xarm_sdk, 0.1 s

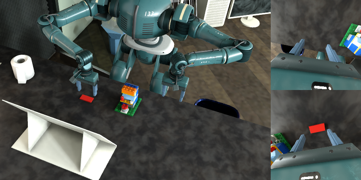R 432 -128 61, 0 0 -100, 0 -100 0, 76. L 352 283 122, 1 0 -100, 1 -100 0, 74. Base. Camera 1390 462 1169, -67 -24 -70, -37 93 4
right.set_servo_cartesian([432.4, -128.3, 61.1, 180.0, -0.1, 0.2])
right.set_gripper_position(585)
left.set_servo_cartesian([352.5, 282.6, 122.5, 179.8, -0.4, 0.7])
left.set_gripper_position(575)
base.move(0.0, 0.0, 0.0)

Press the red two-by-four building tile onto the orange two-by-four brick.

right.set_servo_cartesian([432.1, -134.0, 50.7, 179.8, -0.1, 0.2])
left.set_servo_cartesian([352.5, 282.6, 122.4, 179.9, -0.4, 0.7])
base.move(-0.1, -0.1, 0.0)
